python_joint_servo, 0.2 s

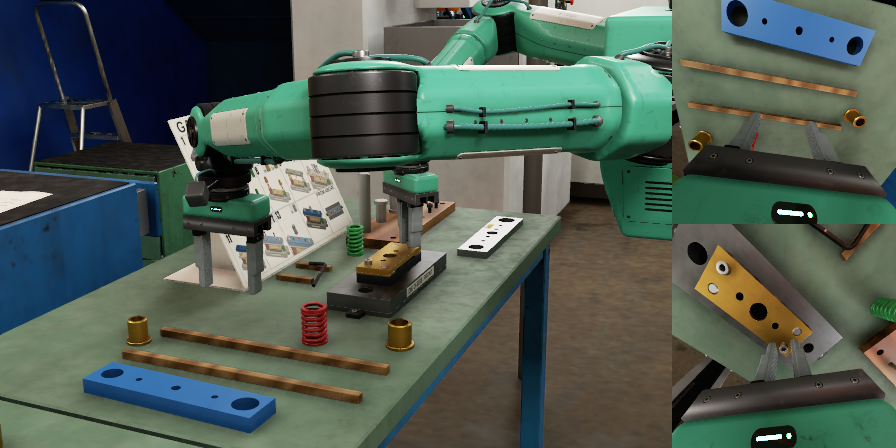R joints 101 24 -114 111 -88 68 -148, 499 -57 74, 1 0 -100, 79 -61 1, 21. L joints 99 59 -107 99 -87 80 -51, 595 371 121, 1 0 -100, 100 0 1, 68. Torso joints 651. Base. Camera -46 1349 513, 42 -87 -26, -90 -43 -3
right.servo_j([1.757, 0.423, -1.994, 1.936, -1.543, 1.190, -2.581])
right.gripper.move(0.021)
left.servo_j([1.735, 1.027, -1.865, 1.720, -1.521, 1.398, -0.896])
left.gripper.move(0.068)
torso.move(0.651)
base.move(0.000, 0.000, 0.000)

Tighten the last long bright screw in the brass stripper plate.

right.servo_j([1.757, 0.423, -1.994, 1.935, -1.542, 1.191, -2.574])
